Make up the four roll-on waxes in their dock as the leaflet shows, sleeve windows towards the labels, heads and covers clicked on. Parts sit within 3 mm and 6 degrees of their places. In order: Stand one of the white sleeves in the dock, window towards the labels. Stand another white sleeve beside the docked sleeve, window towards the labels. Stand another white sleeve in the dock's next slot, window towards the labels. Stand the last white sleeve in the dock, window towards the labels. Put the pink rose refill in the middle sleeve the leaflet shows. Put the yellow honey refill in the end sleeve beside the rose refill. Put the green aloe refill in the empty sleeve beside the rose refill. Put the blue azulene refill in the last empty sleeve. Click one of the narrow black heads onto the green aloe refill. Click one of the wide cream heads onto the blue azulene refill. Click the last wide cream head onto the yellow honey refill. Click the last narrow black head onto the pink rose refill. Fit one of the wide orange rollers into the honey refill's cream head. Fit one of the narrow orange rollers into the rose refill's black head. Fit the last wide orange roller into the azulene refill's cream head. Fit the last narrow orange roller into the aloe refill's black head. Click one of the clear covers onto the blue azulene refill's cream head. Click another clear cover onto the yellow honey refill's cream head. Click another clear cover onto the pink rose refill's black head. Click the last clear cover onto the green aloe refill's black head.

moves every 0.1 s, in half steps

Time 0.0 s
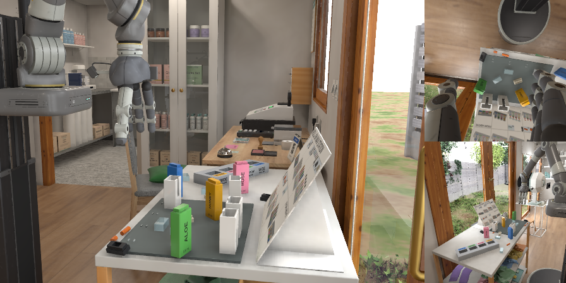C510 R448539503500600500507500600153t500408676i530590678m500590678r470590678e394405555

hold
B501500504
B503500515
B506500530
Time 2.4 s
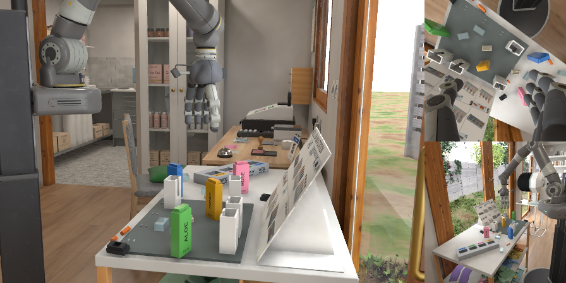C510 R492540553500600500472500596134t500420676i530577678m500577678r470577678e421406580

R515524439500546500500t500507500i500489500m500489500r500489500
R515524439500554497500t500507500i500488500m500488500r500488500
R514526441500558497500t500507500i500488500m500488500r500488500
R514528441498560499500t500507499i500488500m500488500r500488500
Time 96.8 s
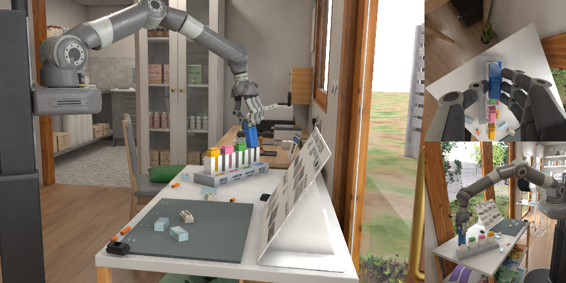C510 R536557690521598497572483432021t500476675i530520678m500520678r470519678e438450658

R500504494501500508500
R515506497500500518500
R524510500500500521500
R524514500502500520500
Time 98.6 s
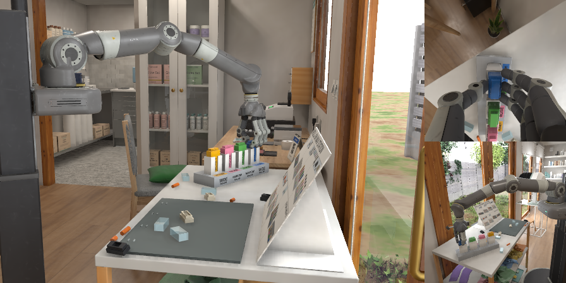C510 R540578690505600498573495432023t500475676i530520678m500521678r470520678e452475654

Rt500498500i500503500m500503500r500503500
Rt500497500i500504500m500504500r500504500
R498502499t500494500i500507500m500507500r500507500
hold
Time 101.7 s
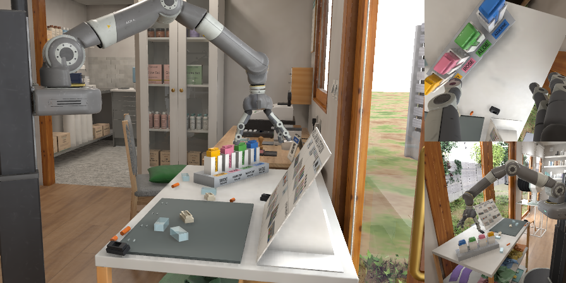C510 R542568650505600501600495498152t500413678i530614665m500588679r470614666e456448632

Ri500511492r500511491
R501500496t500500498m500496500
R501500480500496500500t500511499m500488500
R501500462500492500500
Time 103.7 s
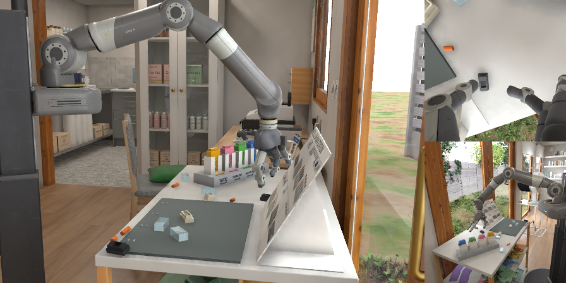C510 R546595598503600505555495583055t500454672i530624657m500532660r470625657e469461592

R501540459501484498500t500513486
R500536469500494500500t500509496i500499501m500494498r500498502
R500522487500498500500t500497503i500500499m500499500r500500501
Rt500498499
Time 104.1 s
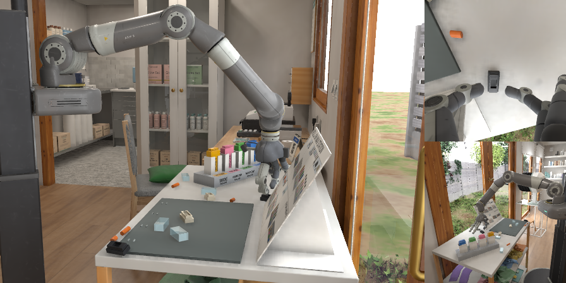C510 R546602591503600506548494587040t500465662i530624658m500528659r470624657e471467587

R500500500t500500496i500501499
Rt500503495m500502500
Rt500501500m500498499
Rt500505499i500494505m500490496r500498502
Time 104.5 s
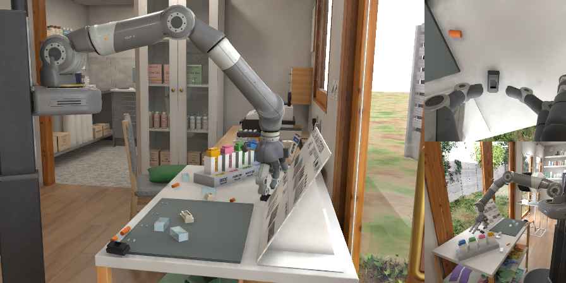C510 R546602591503600506549494587042t500465658i530625656m500530660r470623658e471467587

R498508499t500499500i500499501m500498499r500501499
R498524499t500506497i500495504m500495498r500499501
R500536500t500500499i500503498m500506503r500502498
R502538501498500499500m500506502
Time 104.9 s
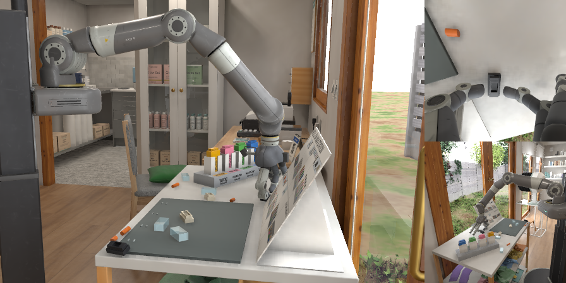C510 R546607591503600506549494587034t500468657i530622659m500525658r470623658e472471587

R499528502t500499501
R499512502r500503497
Rt500499501m500501500
hold
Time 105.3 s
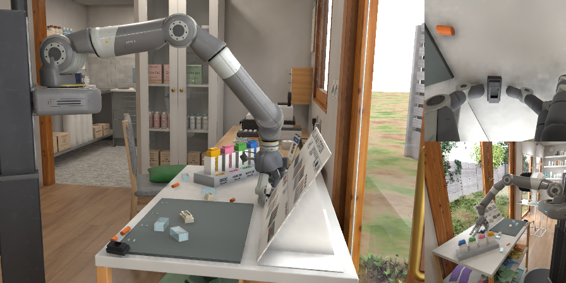C510 R546610591503600505549494587041t500467657i530625657m500531660r470622659e472473587

Rt500506501m500495500r500503497
Rt500505501
Rm500495500
Rt500503500m500495500r500503497
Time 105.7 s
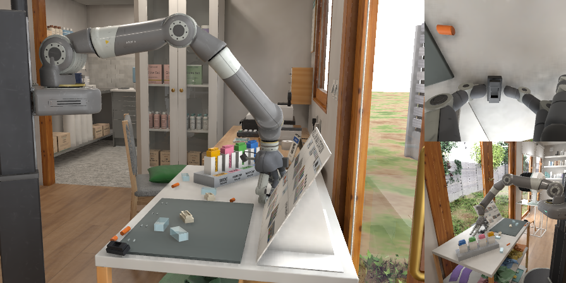C510 R546610591503600504549495587031t500472657i530625657m500526660r470622660e472473588

Rm500495500
Rt500502500m500495500
Rt500503500m500495500
Rm500495500
Rt500501500m500497499
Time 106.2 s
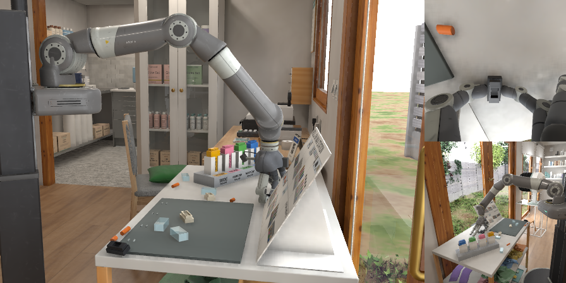C510 R546610591503600505549494587024t500474657i530625657m500521660r470621660e472473587

Rt500506497i500496503m500489494r500500499
Rt500511495i500493506m500482489r500497503
Rt500513494i500493506m500480488r500494505
R500502500t500514494i500492506m500479489r500493505
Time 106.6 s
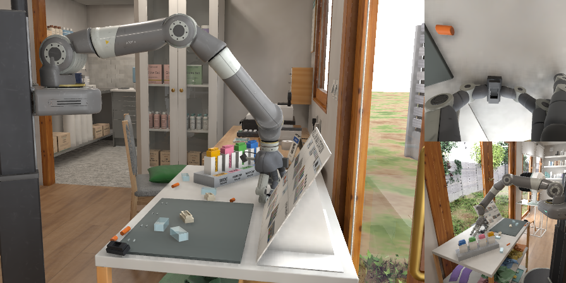C510 R546610591503600505549494587021t500475656i530618662m500519658r470616664e472473587

Ri500492506r500493505
Rt500513495i500492506r500494504
Ri500492505r500493504
Ri500492505r500493505
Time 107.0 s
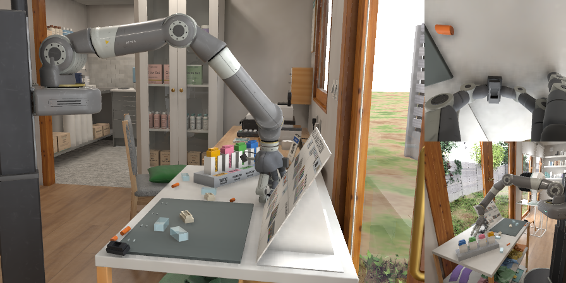C510 R546610591504600505549494587021t500475657i530610668m500519659r470610669e472473587

R498492499i500492505r500492505
R498472499t500513494i500492505
R498458499i500492505r500499501
R500452500r500499500
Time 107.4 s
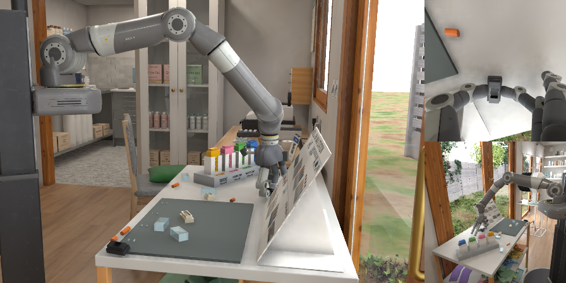C510 R546604591504600505549494587021t500475657i530601674m500519659r470605672e471469587

R500466500
R501484498i500499500r500499500
R500496500r500497501
Rr500495502
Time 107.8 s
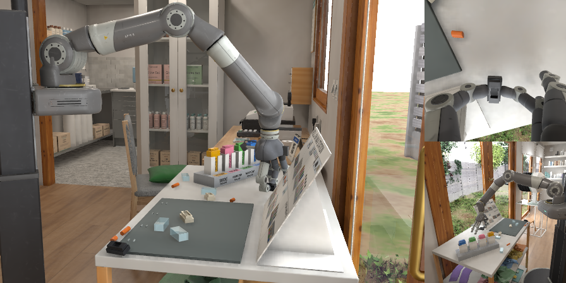C510 R546600591503600505549494587021t500475657i530599675m500519659r470601673e470465587

Ri500497501
R498492509500502500500r500495502
R495476525500506500500e495476525
R489458553499522502500i500497501r500497501
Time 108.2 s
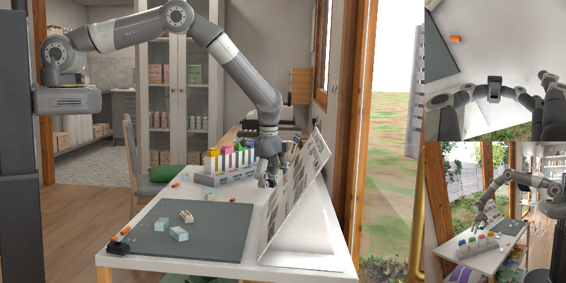C510 R545597594503600505552494585021t500475657i530596676m500519659r470596676e470463590

R481450587496546502500
R476448608494564500500
R474450614493576499500
R474452614493582499500
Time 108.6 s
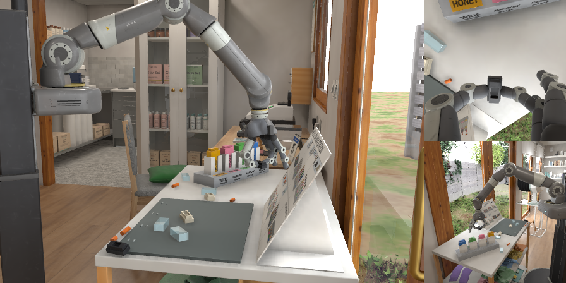C510 R540586618505600499587496548021t500475657i530594676m500519659r470595676e464452610

R474454617494584498500
R474456617493582496500
R474460617494582495500
R475460618494584492500
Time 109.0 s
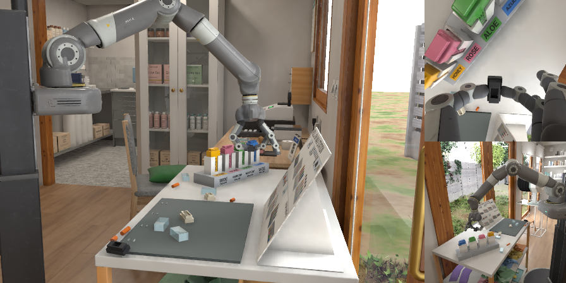C510 R534576643505599491599493486021t500475657i530594676m500519659r470595676e454448636

R474462617493584489500
R474468620495576490500
R474476620495566490500
R479490598497546492500
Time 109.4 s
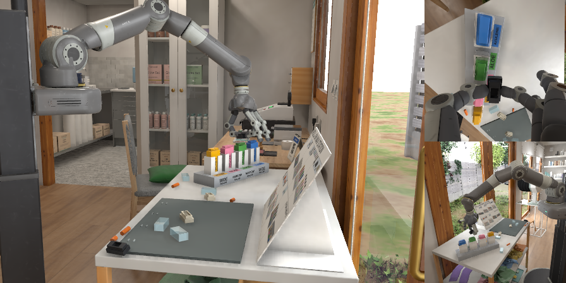C510 R528570669506599484577485437021t500475657i530594676m500519659r470595676e442453656

R484510568498522496500
R491518535500508500500
hold
hold
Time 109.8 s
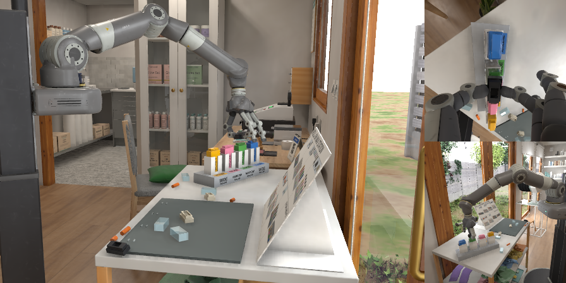C510 R527572676506598483572484432021t500475657i530594676m500519659r470595676e439458661

hold
hold
R500508500500500497500
R500514500
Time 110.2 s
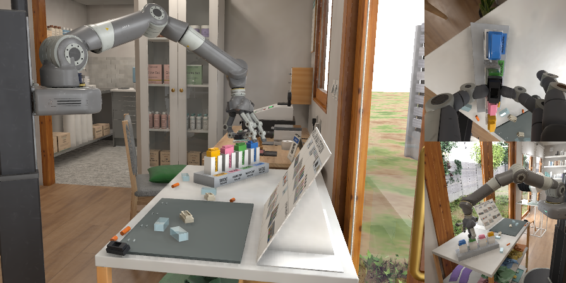C510 R527573676507598483572484433021t500475657i530594676m500519659r470595676e439458661

R498516499
R500512497
R501508493
R499506492
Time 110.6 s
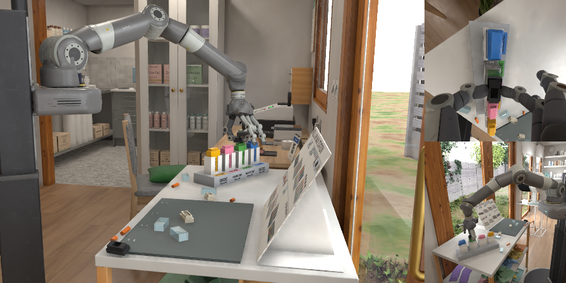C510 R527575675507598483572483433021t500475657i530594676m500519659r470595676e440459662

R501504493509500502500
R501504496516500506500
R501504496520500507500
R503506497519500506500
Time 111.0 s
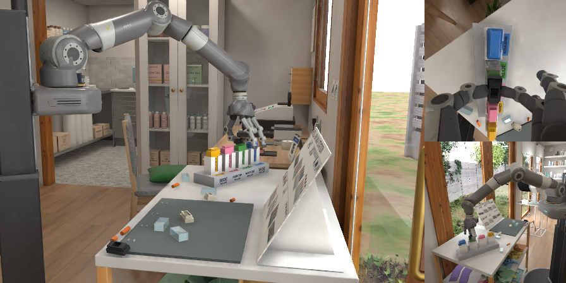C510 R527576674503600495572494431021t500475657i530594676m500519659r470595676e443456657

R500512500512500505500
R500518503
R499522502m500479490
R499522502
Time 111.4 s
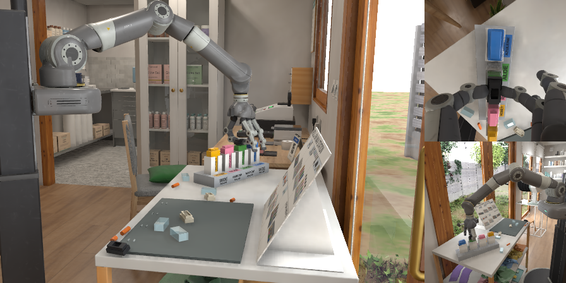C510 R527578675502600498572497431021t500476656i530594676m500519659r470595676e445456654

hold
hold
R500506500
R500496500
R500486500
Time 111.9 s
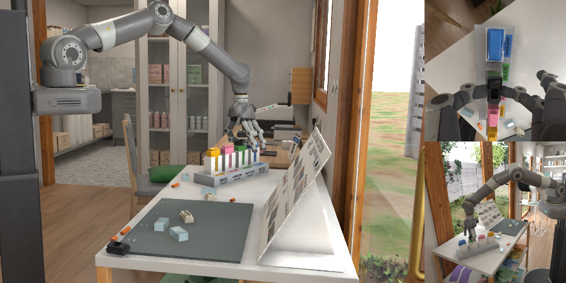C510 R527578675502600498572498431021t500476656i530594676m500519659r470595676e445456654

R499478502
R499482502
R500492500
hold
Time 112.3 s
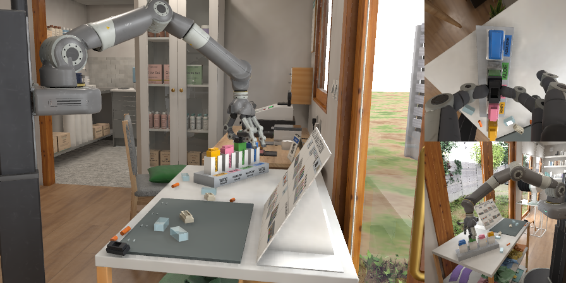C510 R527575675502600498572497431021t500475657i530594676m500519660r470595676e445454654

hold
hold
R500510500
R500520500t500510495m500484492
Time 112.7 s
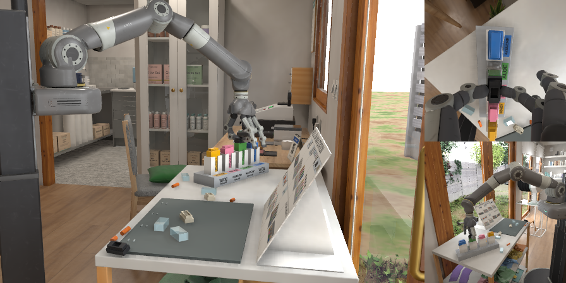C510 R527576675502600498572497431021t500475657i530594676m500519660r470595676e445455654

R500516500t500503499m500494498
Rt500499500m500501500
Rt500498500m500502500
Rt500497500m500503500
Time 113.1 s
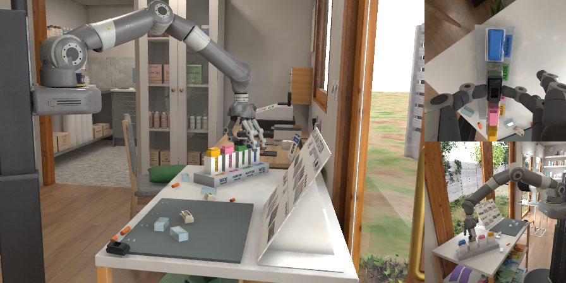C510 R527578675502600498572497431025t500473657i530594676m500522660r470595676e445456654

Rt500496500m500503500
Rt500493501i500514493m500508500r500514493
Rt500495501i500517491r500520489
Rt500498501i500517490m500505500r500517490
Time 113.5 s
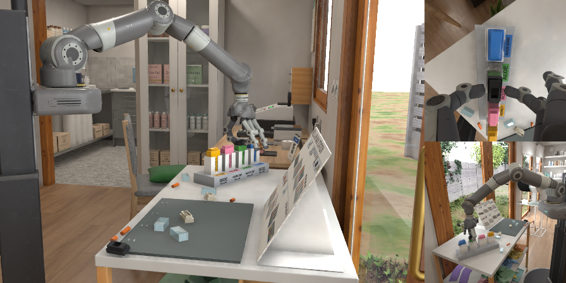C510 R527578675502600498572497431037t500468658i530607670m500528660r470609669e445456654

Ri500516489r500515489
Ri500514490r500512491
Ri500511492
Rr500506496
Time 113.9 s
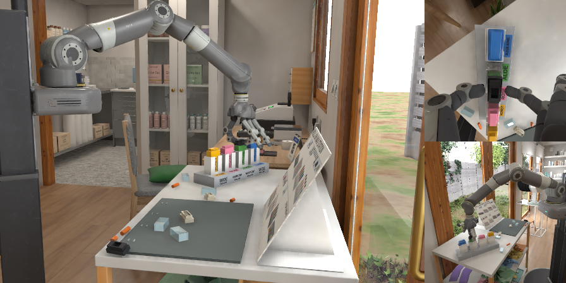C510 R527578675502600498572497431038t500468658i530623658m500529660r470623658e445456654

Ri500502498
hold
R498496499i500502498
R498474499500502500500i500503497r500502498
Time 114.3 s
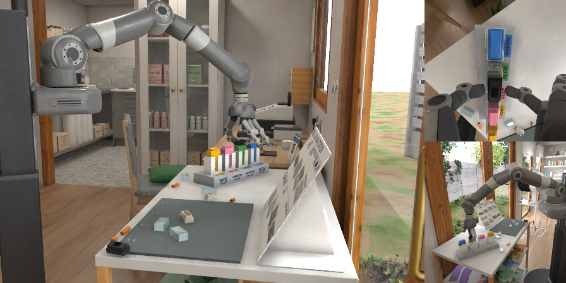C510 R527577675502600498572497431038t500468658i530622659m500529660r470623659e445456654

R496452489500506500500t500498500m500502500
R483448452498524499500
R469460413497546500500
R460484392496566502500e474460496
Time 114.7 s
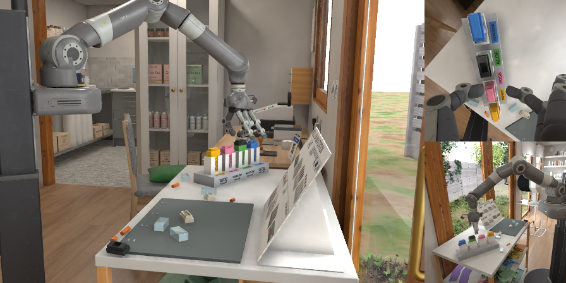C510 R522567662502600497553496415041t500467658i530622659m500531660r470623659e440445652

R459510388495580503500
R459528391493586502500
R462534391493588499500
R460536390491588498500
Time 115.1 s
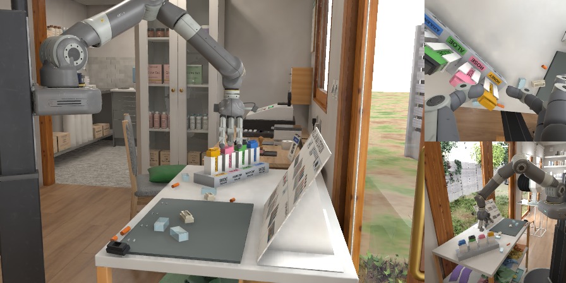C510 R513573637498600493489493401041t500467658i530622659m500531660r470623659e438443653

R459540391490588497500
R462542394490586497500
R462544394488586495500
R462546394488586495500
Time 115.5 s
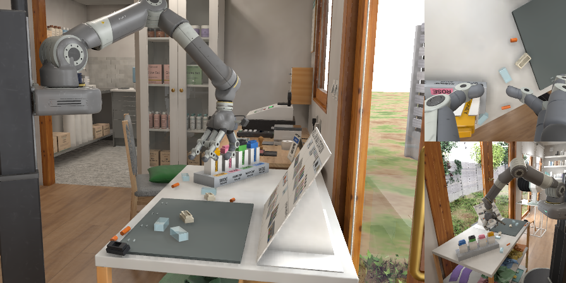C510 R504583613494599488429488430041t500467658i530622659m500531660r470623659e440449655

R462548397487582494500
R462554399488574492500
R464560406490560494500
R473554430494536498500
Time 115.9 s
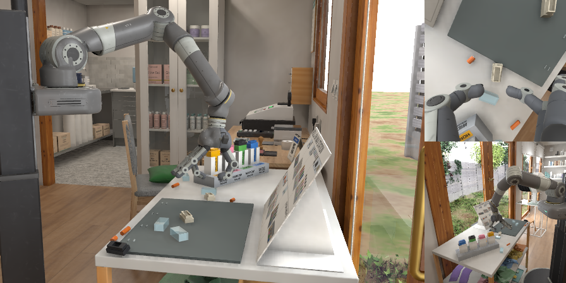C510 R496595592491598484404487476041t500467658i530622659m500531660r470623659e447461655

R485544459497514497500
R492524482498504499500
R495508496
hold
hold
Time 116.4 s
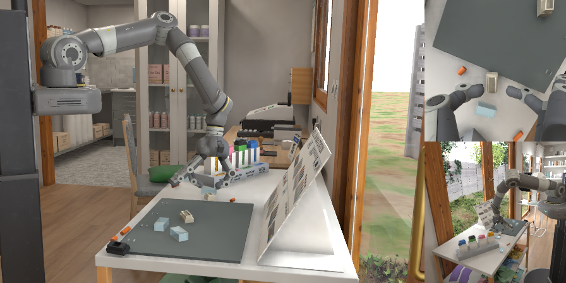C510 R495600589491598484403488480041t500467658i530622659m500531660r470623659e451465653

R502518501
R500538503500498500500
R500546503
R502540501502498501500
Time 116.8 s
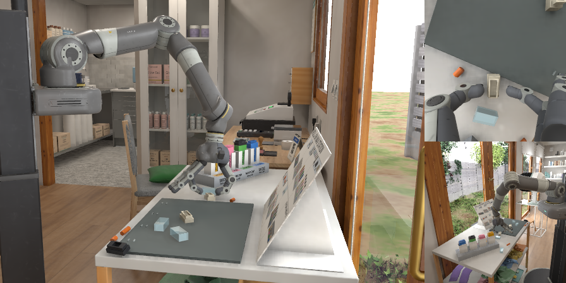C510 R495606589491598484403488479041t500467658i530622659m500531660r470623659e452470652

R500524500
hold
hold
Rt500505500i500502498m500495500r500502498
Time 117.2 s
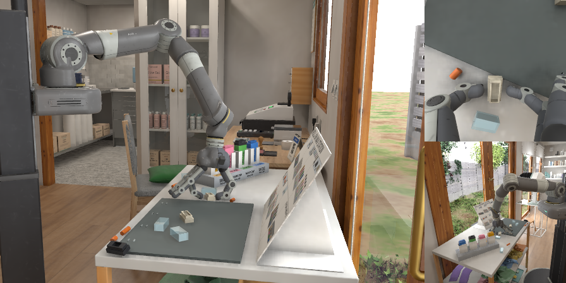C510 R495609589490598485403487478041t500467658i530622659m500531660r470623659e454472652

Rt500506500
Rm500495500
Rt500504500i500503497m500495500
Rm500495500
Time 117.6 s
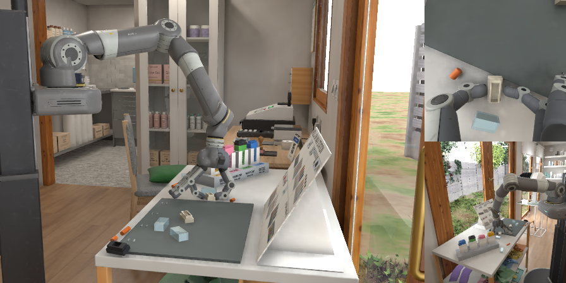C510 R495609589490598485403487478029t500473658i530621660m500525660r470622659e454472652

Rt500502500m500495500
Rt500503500m500495500
Rt500504500m500495500
Rt500501499m500496498r500502498
Rt500506496i500501499m500488493r500499501
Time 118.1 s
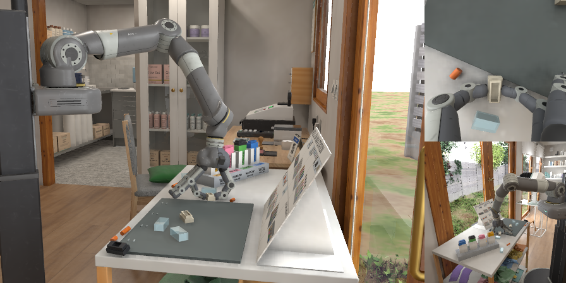C510 R495609589490598485403487478024t500474659i530621661m500521661r470622660e454472652

Rt500511493i500497503m500480488r500496504
Rt500513493i500493505m500479488r500492506
Rt500514494i500492506m500479489r500491507
Ri500492506r500492506
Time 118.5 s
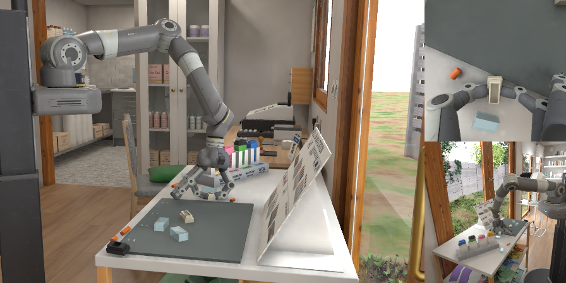C510 R495609589490598485403487478021t500475657i530614666m500519659r470615665e454472652

Ri500492505r500492505
hold
Ri500497502r500495503
R500498500i500494503r500494504
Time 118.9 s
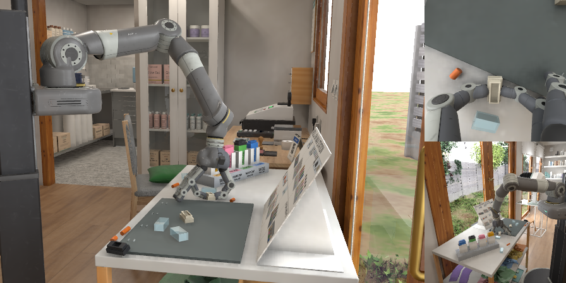C510 R495609589490598485403487478021t500476657i530607671m500519659r470606671e454472652

R500480500r500493504
R500462500i500496502r500496502
R500454500i500496502
R498458499i500496502r500499500
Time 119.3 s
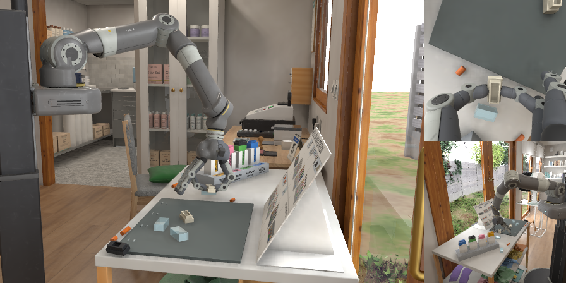C510 R495601589491598485403487478021t500476657i530600674m500519659r470601674e452467652

R500476500r500497501
R500492500
Rt500513493i500497501r500496502
hold
R500498503500498500500
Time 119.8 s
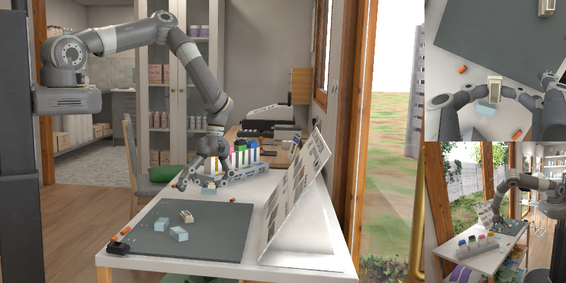C510 R495599589490598485403487478021t500476657i530595676m500519659r470596676e451465652

R507482514500496500500
R514464530500492500500
R526450559503476500500
R537446586504458501500
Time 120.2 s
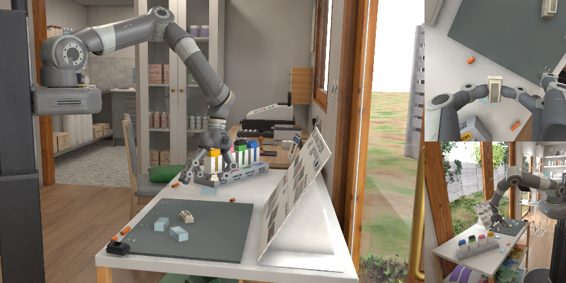C510 R498592596492599485406488469021t500476657i530595676m500519659r470595676e446460655

R543448600506440502500
R545454604506428502500
R547456606506424502500
R548460607503424503500
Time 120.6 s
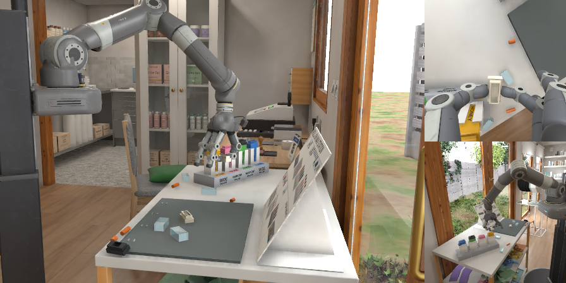C510 R508582619498599486434488426021t500476657i530595676m500519659r470595676e439451658

R548462607502424501500
R547462608503424500500
R547462608503424500500
R545466607500424500500
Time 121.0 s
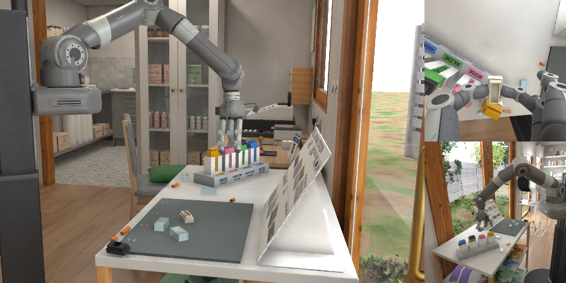C510 R519573643505599488487489401021t500476657i530595676m500519659r470595676e436447658

R547470608498424499500
R548470610497424497500
R548474610496426499500
R547484611494428498500
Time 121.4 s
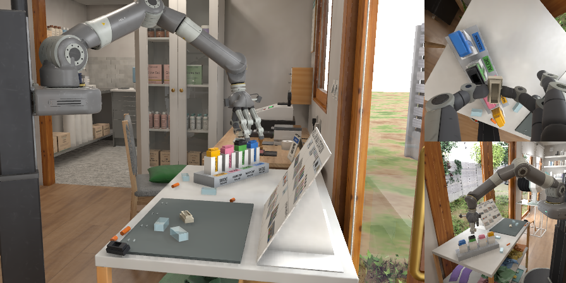C510 R530566667512599490544486411021t500476657i530595676m500519659r470595676e437450659

R548500610494440498500
R545514601497456497500
R531530568500476497500
R515538534501490498500
